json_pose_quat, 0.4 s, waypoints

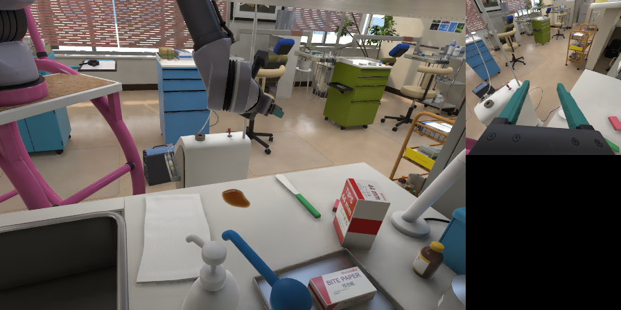R 841 167 204, 5 91 -41, 97 -14 -17, 58. Camera 1028 -483 426, -34 81 -48, 90 42 7
{"arm": {"position": [0.841, 0.167, 0.204], "rotation": [0.408, -0.664, -0.515, -0.357], "gripper": 0.058}}

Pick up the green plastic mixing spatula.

{"arm": {"position": [0.942, 0.108, 0.113], "rotation": [0.277, -0.664, -0.643, -0.264], "gripper": 0.055}}
